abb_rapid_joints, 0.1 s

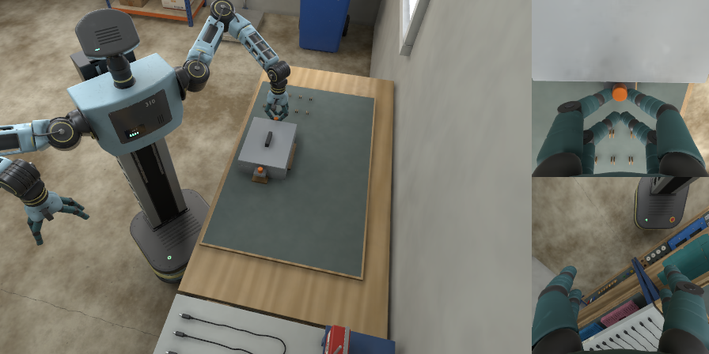R joints 48 111 -28 132 -65 96 120, 296 -369 232, 0 0 -100, 0 100 0, 112, tips 19 -66 131, 19 66 131, -19 66 131, -19 -66 131. L joints 58 132 -81 126 -81 65 -148, 208 517 76, 0 0 -100, -79 -62 0, 14, tips 18 14 131, 19 -16 131, -19 -7 131, -19 7 131. Torso joints 691. Base. Camera 1062 -237 1135, -47 38 -80, 62 78 1
T_ROB_R: MoveAbsJ [48.4,111.4,-28.2,131.7,-64.6,96.5,119.5], vmax, fine, tool0;
T_ROB_R: g_MoveTo 111.7;
T_ROB_R: Set_thumb [18.6,-65.8,131.2];
T_ROB_R: Set_index [18.6,65.7,131.2];
T_ROB_R: Set_middle [-18.6,65.7,131.2];
T_ROB_R: Set_ring [-18.6,-65.7,131.2];
T_ROB_L: MoveAbsJ [58.1,132.3,-81.2,126.1,-81.1,65.1,-148.4], vmax, fine, tool0;
T_ROB_L: g_MoveTo 13.7;
T_ROB_L: Set_thumb [18.5,13.7,131.0];
T_ROB_L: Set_index [18.6,-16.1,131.1];
T_ROB_L: Set_middle [-18.6,-6.9,131.2];
T_ROB_L: Set_ring [-18.6,7.3,131.1];
Set_torso [691.1];
Set_base [0.0,0.0,0.0];

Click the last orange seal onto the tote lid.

T_ROB_R: MoveAbsJ [48.3,111.2,-28.0,131.7,-64.6,96.6,119.7], vmax, fine, tool0;
T_ROB_L: MoveAbsJ [57.8,131.8,-81.4,126.0,-81.7,64.9,-148.0], vmax, fine, tool0;
T_ROB_L: g_MoveTo 0.0;
T_ROB_L: Set_thumb [18.5,-13.3,116.0];
T_ROB_L: Set_index [18.6,20.9,107.1];
T_ROB_L: Set_middle [-18.6,27.1,104.2];
T_ROB_L: Set_ring [-18.6,-26.7,105.1];
Set_base [0.1,-0.1,0.0];
